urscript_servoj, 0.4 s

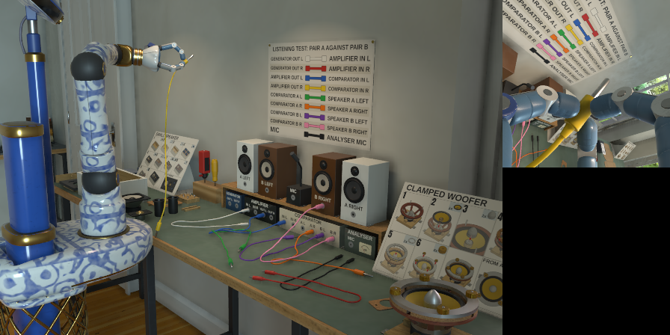R joints -51 -16 2 105 96 -80 -32, 440 99 641, 89 -45 -10, -35 -80 50, 13, tips 0 -15 132, 11 6 132, -13 8 132. Torso joints 528. Base. Camera -593 -1501 642, 63 75 -20, 77 -64 0
servoj([-0.8970, -0.2834, 0.0264, 1.8297, 1.6824, -1.3932, -0.5661])
rq_move(232)
set_thumb([0.000, -0.015, 0.132])
set_index([0.011, 0.006, 0.132])
set_middle([-0.013, 0.008, 0.132])
set_torso([0.528])
set_base([0.000, 0.000, 0.0000])

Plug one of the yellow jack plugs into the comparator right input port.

servoj([-0.8913, -0.3846, -0.0728, 2.0635, 1.7000, -1.3270, -0.4520])
rq_move(255)
set_thumb([0.000, -0.010, 0.129])
set_index([0.009, 0.005, 0.131])
set_middle([-0.008, 0.002, 0.128])
